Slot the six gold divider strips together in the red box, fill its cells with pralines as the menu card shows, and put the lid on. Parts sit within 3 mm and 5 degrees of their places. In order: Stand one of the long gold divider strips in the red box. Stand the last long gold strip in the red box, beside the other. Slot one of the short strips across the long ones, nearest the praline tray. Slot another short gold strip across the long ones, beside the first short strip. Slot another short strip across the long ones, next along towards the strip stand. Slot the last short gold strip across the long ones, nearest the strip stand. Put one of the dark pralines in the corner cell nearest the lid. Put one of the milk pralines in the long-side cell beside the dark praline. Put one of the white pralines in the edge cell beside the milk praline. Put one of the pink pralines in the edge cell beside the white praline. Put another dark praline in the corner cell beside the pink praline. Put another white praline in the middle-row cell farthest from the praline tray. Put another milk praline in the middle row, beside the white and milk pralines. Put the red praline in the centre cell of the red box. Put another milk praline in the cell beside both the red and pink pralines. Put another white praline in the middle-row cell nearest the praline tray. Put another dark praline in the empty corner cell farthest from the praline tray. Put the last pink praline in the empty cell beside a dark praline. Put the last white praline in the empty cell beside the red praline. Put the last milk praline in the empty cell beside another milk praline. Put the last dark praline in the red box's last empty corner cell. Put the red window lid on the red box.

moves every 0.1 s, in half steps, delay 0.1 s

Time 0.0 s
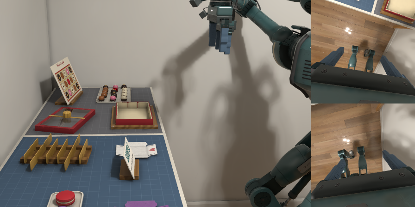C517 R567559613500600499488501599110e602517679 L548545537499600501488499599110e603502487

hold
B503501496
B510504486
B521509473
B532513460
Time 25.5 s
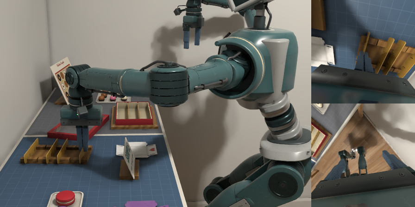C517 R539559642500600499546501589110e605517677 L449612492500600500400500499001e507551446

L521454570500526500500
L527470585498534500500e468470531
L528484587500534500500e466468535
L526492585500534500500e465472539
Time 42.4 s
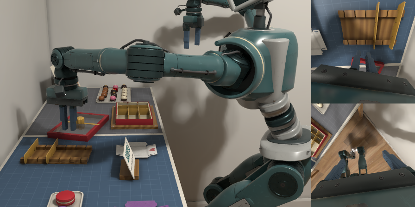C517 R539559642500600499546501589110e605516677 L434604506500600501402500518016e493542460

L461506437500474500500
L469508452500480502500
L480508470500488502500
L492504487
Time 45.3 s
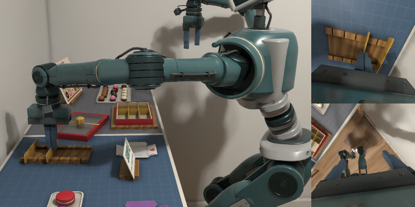C517 R539559642500600499546501589110e605516677 L426611492500600500400500499001e493546459

L545458565498530500500e506484497
L552474574498536500500
L552486576500538500500
L550494574500538498500
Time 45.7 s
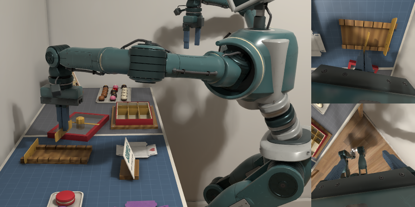C517 R539559642500600499546501589110e605517677 L434602504499600500402499518001e495542459

L548498570500538498500
L545500569502538500500
L545500567502536500500
L545502565500536500500e487486524
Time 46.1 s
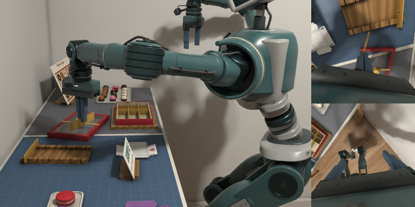C517 R539559642500600499546501589110e605517677 L445601520499600500411499546001e493540462

L545500565500538500500e484484530
L545500565502538498500e484486530
L545500565502538498500
L543500565500538500500
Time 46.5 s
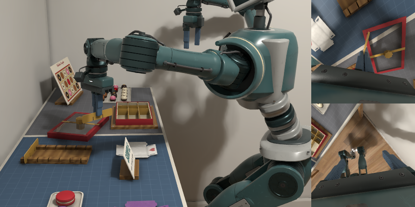C517 R539559642500600499546501589110e605516677 L455601535500600500428500570001e489537468

L543500565500536500500
L545500567500536500500
L548502570500538500500
L548502572502538500500e484486559
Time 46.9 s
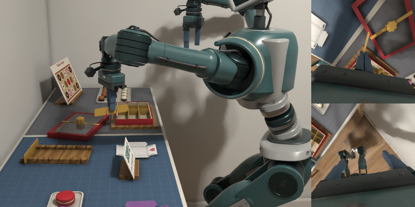C517 R539559642500600499546501589110e605517677 L464601549500600500451500587001e485535478

L548506572502538498500e484488565
L548510570500536500500e485494569
L545516567500532500500e487498566
L535520554502524500500e491502554
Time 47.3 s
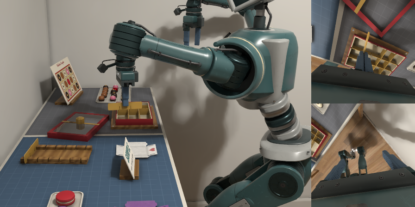C517 R539559642500600499546501589110e605517677 L475602566500600500478500597001e481533492

L525520537502516500500
L513512519500508500500
hold
L500502500
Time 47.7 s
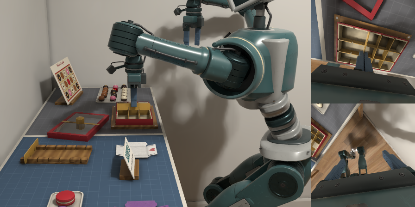C517 R539559642500600499546501589110e605517677 L481606574500600501491499600001e479534501

hold
L500500500
hold
L500502500
L500510500
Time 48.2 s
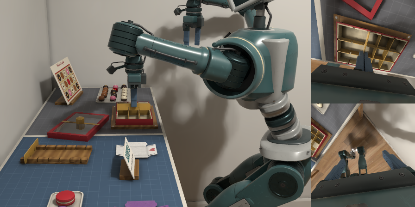C517 R539559642500600499546501589110e605517677 L481606575500600501491499600001e479534501

L500516498
L500516500
L500516500
L500518500
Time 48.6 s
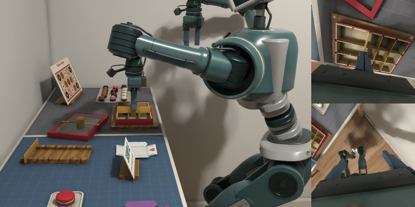C517 R539559642500600499546501589110e605517677 L481609575500600501491499600001e479535501

L500520500
L500520500
L500518500
L500516500
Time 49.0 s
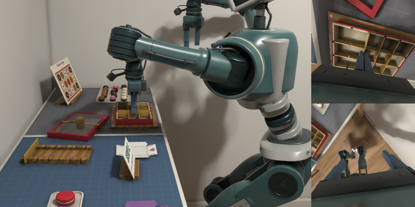C517 R540559642500600499546501589110e605517677 L481613575500600501491499600001e478537502

L500512500
hold
hold
L500504500500500500515
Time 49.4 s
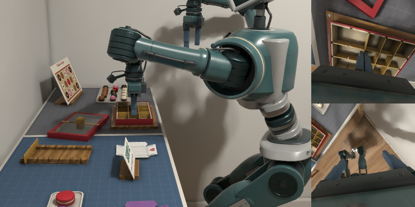C517 R540559642500600499546501589110e605517677 L481614575500600501491499600001e478538502

hold
hold
L500500500
L495486495500498500500
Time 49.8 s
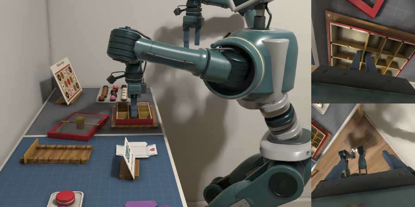C517 R539559642500600499546501589110e605517677 L481615574500600501491499600016e478538502

L488462487500494500500
L474452469500486500500
L452460444500474500500
L438474428500466500500e515492431
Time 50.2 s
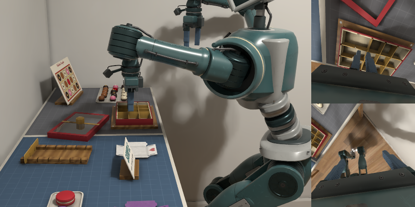C517 R540559642500600499546501589110e605517677 L477607569500600501483499599016e479536497

L436484426500464500500
L438492430500462500500
L440498429500462500500
L442500431500464500500
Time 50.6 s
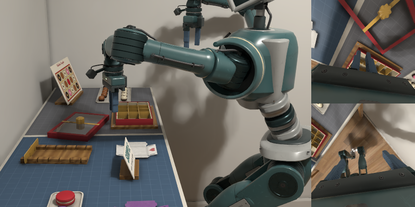C517 R539559642500600499546501589110e605517677 L463604553500600501456499590016e483536483

L443500433498462500500
L443500435498462500500e514504468
L443500437500462500500e513500474
L445500437500464500500
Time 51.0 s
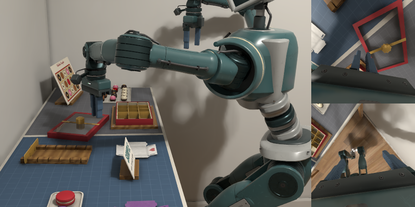C517 R539559642500600499546501589110e605517677 L450604538500600501432500574016e486538473

L445500437500464500500
L445500437498462500500
L445500437498462500500
L443500435500462502500
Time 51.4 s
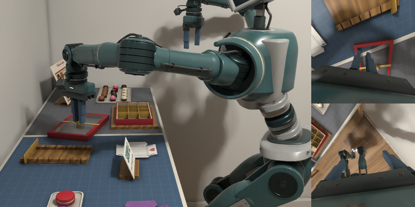C517 R539559642500600499546501589110e605517677 L438604524500600500414500551016e488540469

L441500433500464502500
L440500429498464500500
L438500430498462500500
L438502432500464500500e490500517
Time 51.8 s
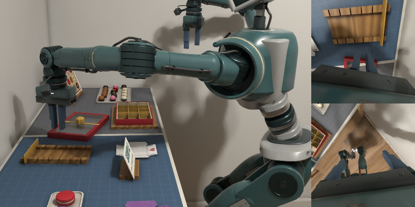C517 R539559642500600499546501589110e605517677 L425604508500600500403500525016e488542468

L441504433500468500500
L450506442500474502500
L462508457500482502500
L474506473500488500500
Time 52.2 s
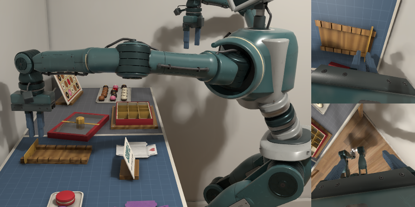C517 R539559642500600499546501589110e605516677 L414605494500600501400500502016e486543472

L489504489
hold
hold
hold
L500518500
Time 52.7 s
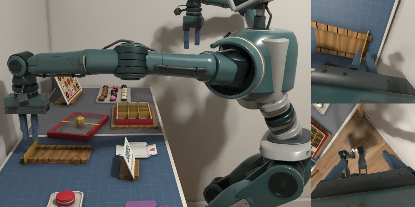C517 R539559642500600499546501589110e605516677 L411606492500600500400500499016e484544475

L500534500
L500538498
L500530500
L500518500
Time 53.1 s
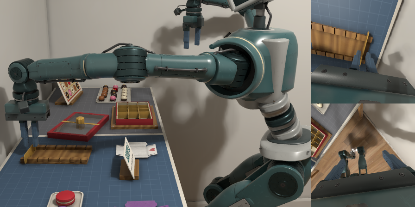C517 R539559642500600499546501589110e605516677 L411612492500600500400500499016e484546475

hold
hold
L500500500498500500484
hold
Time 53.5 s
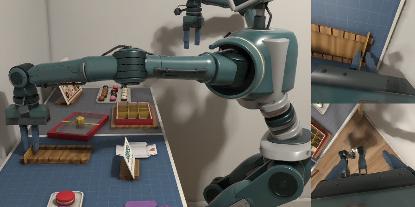C517 R539559642500600499546501589110e605516677 L411614492500600500400500499016e484547475

hold
hold
hold
hold
L502468502
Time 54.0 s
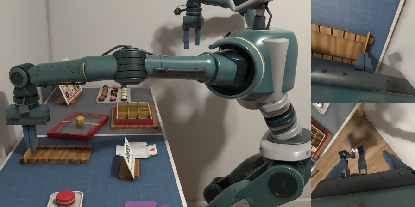C517 R539559642500600499546501589110e605516677 L411614492500600500400500499001e484547475

L509440507500504500500
L532440530500518502500
L556458555500530500500
L565476566500536500500
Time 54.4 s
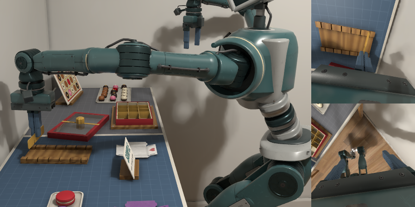C517 R539559642500600499546501589110e605516677 L416603496499600500400499508001e486543472

L566488568500538500500e515488478
L565494564500538498500e514488484
L563498562500538498500e509490491
L561500561502538500500
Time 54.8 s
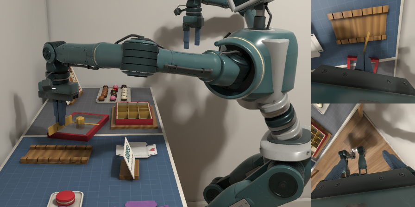C517 R539559642500600499546501589110e605517677 L430601511499600499407500536001e490540466

L558502559502538500500
L556500557500538498500
L556500557500538498500
L558500557500536500500
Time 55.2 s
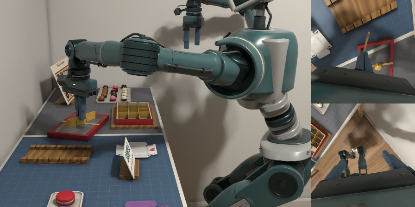C517 R539559642500600499546501589110e605517677 L443601525499600500421500562001e490539466

L558500559500538500500
L556502557500538498500e491486521
L558502559500538498500
L559500561502538500500
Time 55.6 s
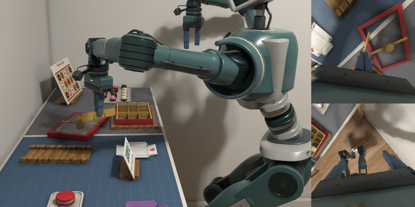C517 R539559642500600499546501589110e605517677 L456601538500600500442500582001e488537469

L559500561502536500500
L561502563500538500500
L563506564500538500500e484484549
L563512564500534500500
